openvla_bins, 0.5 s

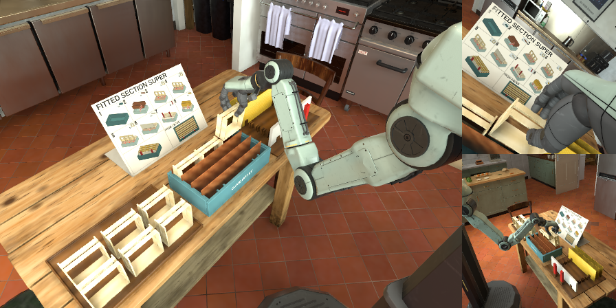R 4 -166 1104, -15 63 76, -75 -58 33, 28, tips 19 32 149, 31 79 150, 8 80 150, -13 51 69. Base. Camera 871, 2 -72 -69

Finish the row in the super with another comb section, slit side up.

126 134 135 129 128 128 31 128 128 128 128 128 128 128 128 128 128 128 128 128 128 128
